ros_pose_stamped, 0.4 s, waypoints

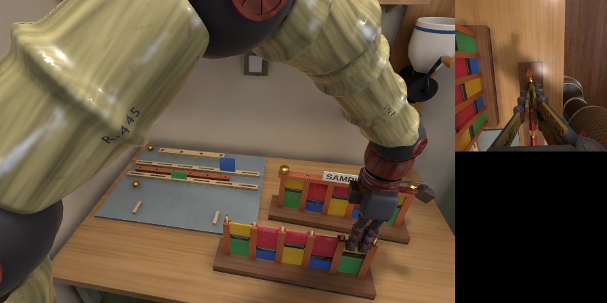R 602 -176 961, 0 0 -100, -87 -49 0, 4. Base. Camera 119 -228 1490, 61 55 -57, 66 -75 -2
pose: {position: {x: 0.6016, y: -0.1760, z: 0.9612}, orientation: {x: 0.862, y: -0.507, z: 0.003, w: 0.001}}
gripper: {position: 0.0039}
base: {forward: 0.0000, left: 0.0000, turn_left: 0.000}

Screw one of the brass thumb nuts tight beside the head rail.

pose: {position: {x: 0.6015, y: -0.1763, z: 0.9586}, orientation: {x: 0.862, y: -0.507, z: 0.003, w: 0.002}}
gripper: {position: 0.0139}
